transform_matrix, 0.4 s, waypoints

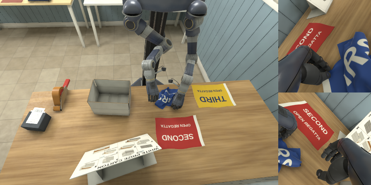R 490 -74 933, 0 0 -100, 97 26 0, 31, tips 15 24 124, 21 70 125, 4 70 126, -12 70 122, -28 73 110. L 511 93 816, 1 0 -100, -89 46 -1, 0, tips 14 -38 125, 22 -52 126, 4 -52 126, -12 -47 121, -27 -49 110. Base. Camera 973 -227 1745, -54 6 -84, 5 100 3
right matrix: -0.262 0.965 0.001 0.490 0.965 0.262 0.002 -0.074 0.002 0.001 -1.000 0.933; gripper: 0.031; thumb: 0.015 0.024 0.124; index: 0.021 0.070 0.125; middle: 0.004 0.070 0.126; ring: -0.012 0.070 0.122; little: -0.028 0.073 0.110
left matrix: -0.458 -0.889 0.006 0.511 -0.889 0.458 -0.001 0.093 -0.002 -0.006 -1.000 0.816; gripper: 0.000; thumb: 0.014 -0.038 0.125; index: 0.022 -0.052 0.126; middle: 0.004 -0.052 0.126; ring: -0.012 -0.047 0.121; little: -0.027 -0.049 0.110
base: 0.000 0.000 0.000

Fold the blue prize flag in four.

right matrix: -0.262 0.965 0.000 0.491 0.965 0.262 0.002 -0.074 0.002 0.001 -1.000 0.933; index: 0.021 0.071 0.125; little: -0.027 0.073 0.110
left matrix: -0.458 -0.889 0.003 0.510 -0.889 0.458 0.000 0.094 -0.001 -0.003 -1.000 0.816; thumb: 0.016 -0.057 0.118; index: 0.020 -0.042 0.122; middle: 0.005 -0.047 0.123
